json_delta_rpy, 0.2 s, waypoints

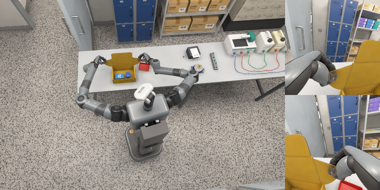R 638 -123 1093, 30 65 -70, 94 -31 12, 0, tips 17 39 123, 24 53 124, 6 53 124, -13 40 60. L 705 200 1095, 1 -71 -70, -99 8 -10, 0, tips 17 -37 123, 24 -52 124, 6 -52 123, -13 -41 60. Base. Camera -316 195 2639, 35 -14 -93, -30 -95 3

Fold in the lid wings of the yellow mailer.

{"right": {"position": {"x": -5.3, "y": 2.0, "z": 0.9}, "rotation": {"roll": 0.9, "pitch": 1.2, "yaw": -4.0}, "thumb": {"thumb_x": 1.2, "thumb_y": 12.7, "thumb_z": -4.2}, "index": {"index_x": -0.4, "index_y": -5.9, "index_z": -2.2}, "middle": {"middle_x": 0.0, "middle_y": -6.9, "middle_z": -3.4}, "ring": {"ring_x": 0.0, "ring_y": 1.0, "ring_z": -3.0}}, "left": {"position": {"x": -3.7, "y": 1.1, "z": 0.7}, "rotation": {"roll": 0.6, "pitch": 1.5, "yaw": 4.0}, "thumb": {"thumb_x": 2.1, "thumb_y": -12.6, "thumb_z": -4.2}, "index": {"index_x": -0.9, "index_y": 7.1, "index_z": -3.0}, "middle": {"middle_x": 0.0, "middle_y": 5.1, "middle_z": -2.5}, "ring": {"ring_x": 0.0, "ring_y": -1.0, "ring_z": -3.0}}}
